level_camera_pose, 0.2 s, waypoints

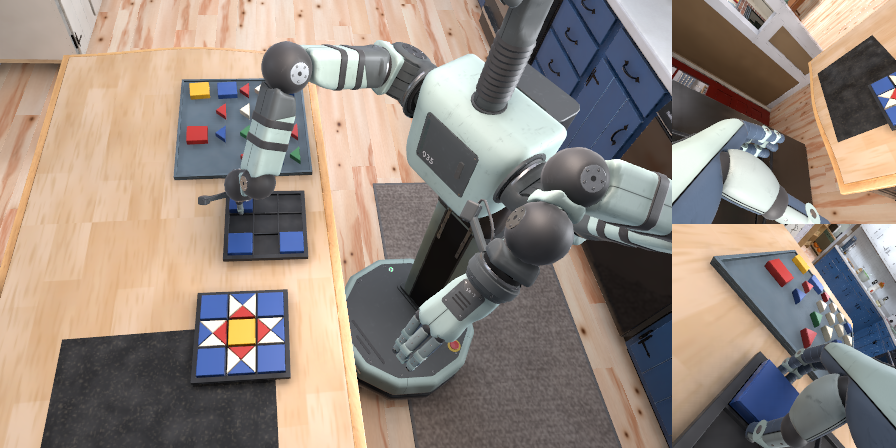R -157 989 737, -2 100 -1, -9 0 100, 52, tips 13 5 105, 20 70 106, 5 70 105, -8 35 47. L 173 610 251, 1 100 0, 82 -1 57, 81, tips 13 10 103, 18 -89 104, 3 -89 105, -11 -90 102. Base. Camera 1021, 7 82 56, 100 -8 0
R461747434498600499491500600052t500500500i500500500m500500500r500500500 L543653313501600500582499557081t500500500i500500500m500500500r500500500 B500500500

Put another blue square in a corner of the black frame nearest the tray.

R461748434498600499491500600037t501509500i500495500m500496499 L544651313500600499582501557081
